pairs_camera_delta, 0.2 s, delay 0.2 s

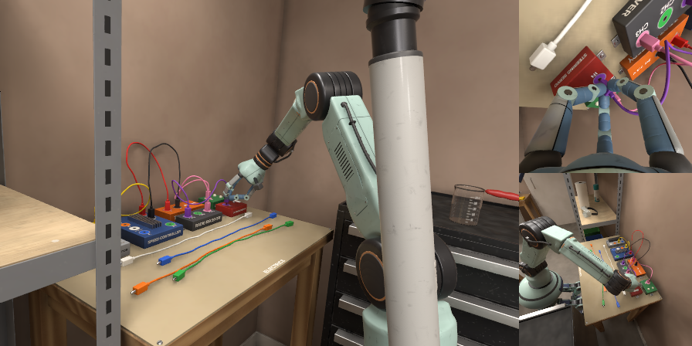R -99 76 1139, -67 70 26, -72 -69 -1, 6, tips 0 -7 143, 12 4 145, -12 4 145. Base. Camera 356, 8 -98 -19

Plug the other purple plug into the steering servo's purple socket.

position x=-2 y=+7 z=+2 rotation rx=+0.0 ry=+0.0 rz=-0.1 grip=-6 thumb thumb_x=+0 thumb_y=+8 thumb_z=-5 index index_x=-18 index_y=-7 index_z=-11 middle middle_x=+17 middle_y=-7 middle_z=-11 | base forward=+0 left=+0 turn_left=+0.0
